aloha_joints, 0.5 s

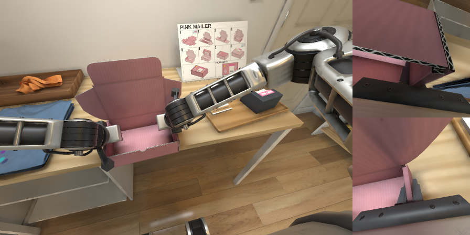R joints 95 26 -119 113 -135 66 -79, 473 -72 825, 57 3 -82, 6 -100 0, 9. L joints 95 41 -120 123 -140 69 -78, 453 152 825, 57 3 -82, -6 100 0, 9. Torso joints 355. Base. Head -13 46. Camera 118 -17 1229, 68 -15 -72, -22 -98 0
[1.657, 0.708, -2.093, 2.144, -2.436, 1.196, -1.357, 0.08, 1.665, 0.451, -2.071, 1.978, -2.348, 1.148, -1.373, 0.08, 0.355, 0.000, 0.000, 0.000, -0.219, 0.798]

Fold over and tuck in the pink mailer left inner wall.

[1.651, 0.547, -2.056, 1.771, -2.287, 1.031, -1.543, 0.00, 1.654, 0.436, -2.065, 1.661, -2.225, 0.955, -1.626, 0.00, 0.355, 0.000, 0.000, 0.000, -0.218, 0.797]
